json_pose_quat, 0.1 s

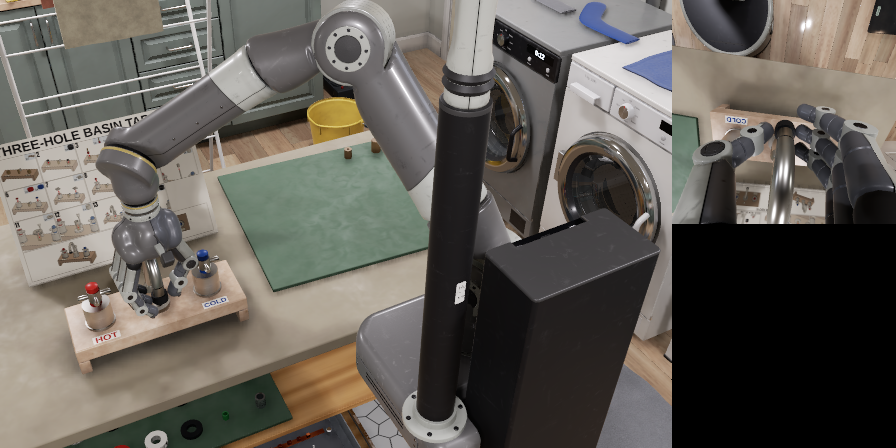R 418 418 169, 0 0 -100, -6 100 0, 29, tips 0 -26 176, 30 25 178, 0 26 178, -30 25 178. Base. Camera -586 558 1054, 71 -35 -61, -45 -89 -2
{"arm": {"position": [0.418, 0.418, 0.169], "rotation": [0.001, 0.029, -1.000, -0.001], "gripper": 0.029, "thumb": [0.000, -0.026, 0.176], "index": [0.030, 0.025, 0.178], "middle": [0.000, 0.026, 0.178], "ring": [-0.030, 0.025, 0.178]}, "base": [0.000, 0.000, 0.000]}

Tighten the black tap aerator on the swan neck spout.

{"arm": {"position": [0.417, 0.418, 0.169], "rotation": [0.001, -0.166, -0.986, -0.001], "gripper": 0.025, "thumb": [0.000, -0.023, 0.175], "index": [0.030, 0.024, 0.178], "middle": [0.000, 0.023, 0.178], "ring": [-0.030, 0.024, 0.178]}}
